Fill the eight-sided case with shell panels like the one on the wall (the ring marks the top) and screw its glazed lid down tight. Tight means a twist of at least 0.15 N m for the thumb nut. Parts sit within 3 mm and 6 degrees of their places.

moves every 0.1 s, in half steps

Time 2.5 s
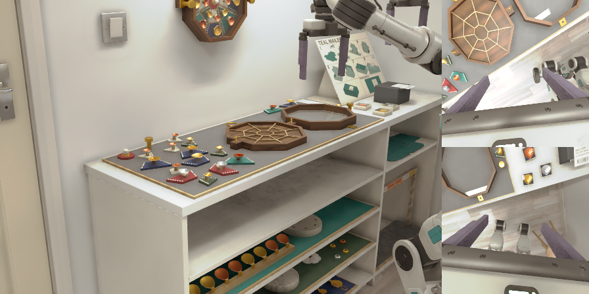C519 R662568715500600500593500537128e735514706 L578585648500600500593500537128e580528573

hold
B500500502
B500500507
B500500514
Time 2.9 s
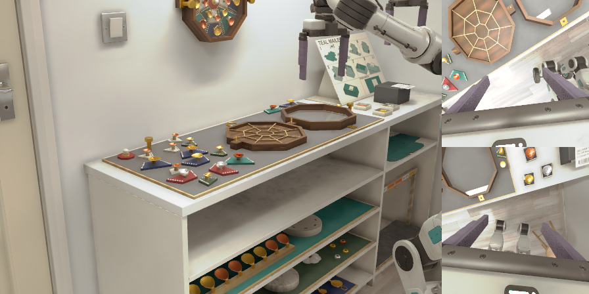C519 R660568714500600500592500539128e734514707 L577584646500600500592500539128e581528572

B500500521
R498500499 B500500528
L500500497 B500500535
B500500541
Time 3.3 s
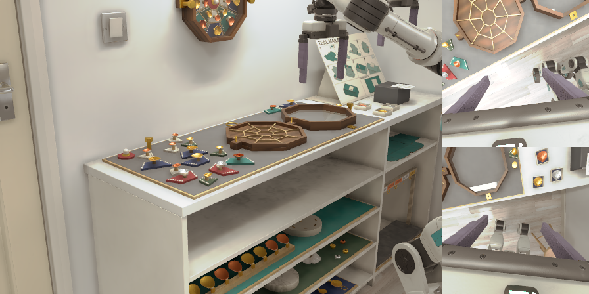C519 R651568709500600500588500547128e726514709 L575585633500600500588500547128e585528562

B500500547
B500500553
B500500558
R498500499 B500500562
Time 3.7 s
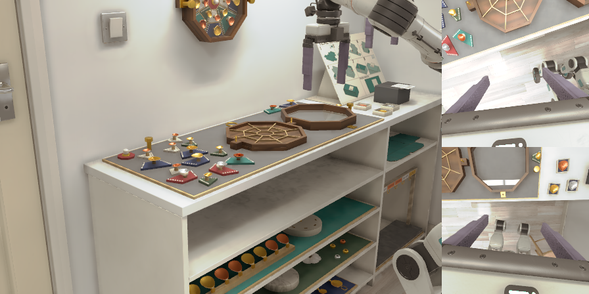C519 R635568699500600500579500561128e711514711 L573585611500600500579500561128e595528543

B500500567
B500500571
B500500574
L501500498 B500500577
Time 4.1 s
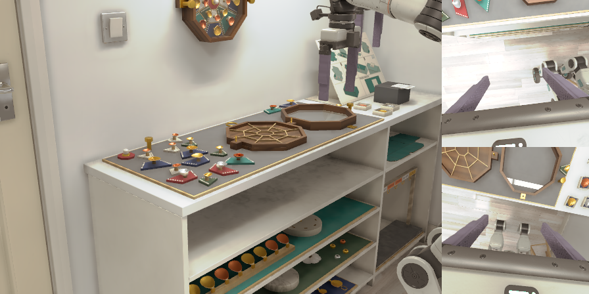C519 R620568683500600500566500575128e689514709 L576585586500600500566500576128e613528520

B500500579
B500500581
B500500582
B500500582
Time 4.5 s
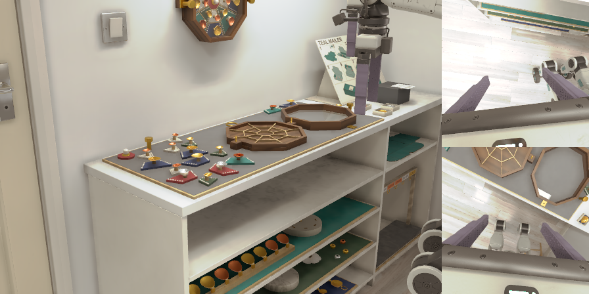C519 R604568657500600500542500591128e666514702 L589585550500600500542500591128e639529500

B500500582
B500500581
B500500580
B500500578
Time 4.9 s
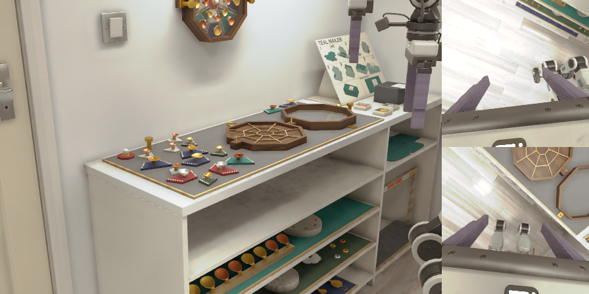C519 R597568630500600500518500598128e645514690 L609585523500600500518500598128e669529487

B500500576
B500500572
B500500569
B500500565
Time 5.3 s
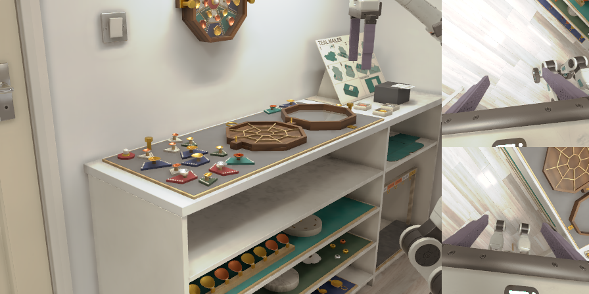C519 R596568606500600500496500600128e629514674 L631585504500600500496500600128e699529482

B500500560
B500500554
B500500549
L498500499 B500500544
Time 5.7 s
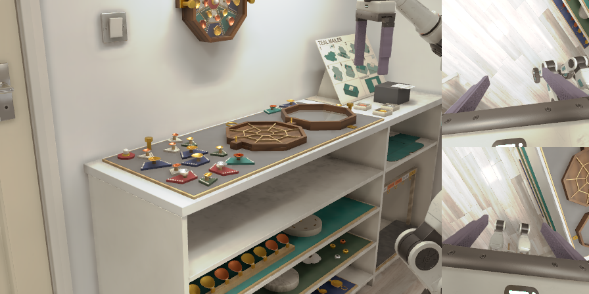C519 R598568588500600500480500598128e620514660 L650585494500600500479500598128e722529483

B500500538
R499500502 L499500502 B500500531
B500500524
B500500517
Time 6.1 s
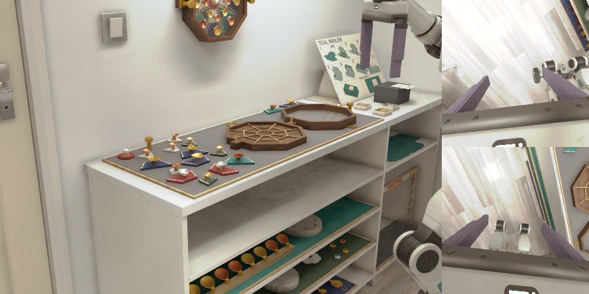C519 R601568579500600500472500596128e616514651 L660585490500600500471500596128e734528485

R500500503 L497500500 B500500510
B501500504
R500500500 L500500500 B509500500
B523500499
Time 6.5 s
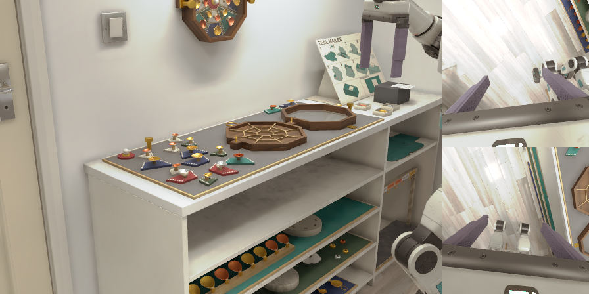C519 R601568577500600500470500595128e614514650 L661584488499600500470500595128e735528485

B538500500
B549500500
B555500500
B556500500
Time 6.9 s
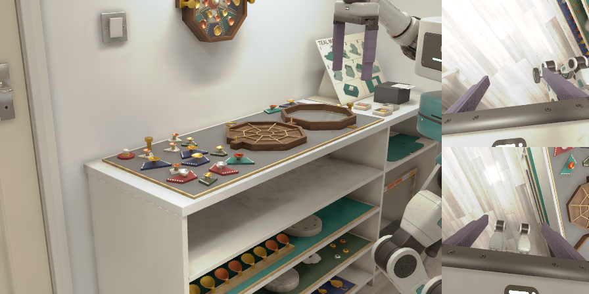C519 R578568570500600500470500595128e595514644 L638585481500600500470500595128e716528479

B552500501
B543500501
B530500500
B515500500
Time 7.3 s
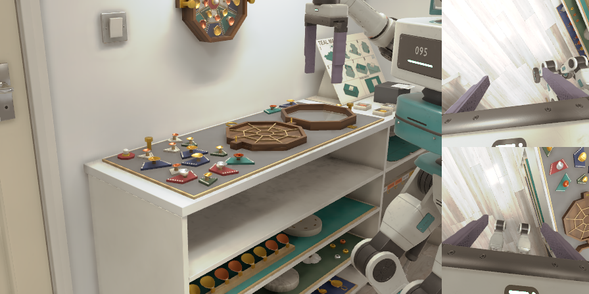C519 R561568565500600500470500595128e576514638 L622585476500600500470500595128e697528473

B503500497
B499500491
B501500482
B505500473
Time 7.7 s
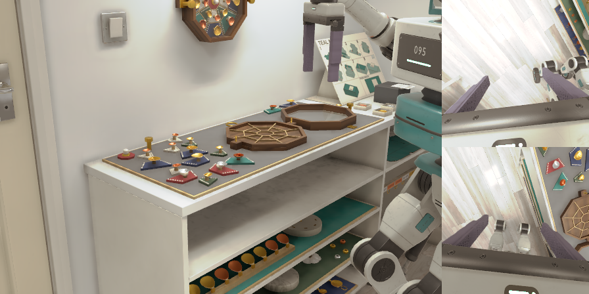C519 R560568569500600500473500596128e576514640 L617585478500600500473500596128e693528472

R496500502 L497500500 B507500464
B508500456
L499500502 B508500449
B509499443
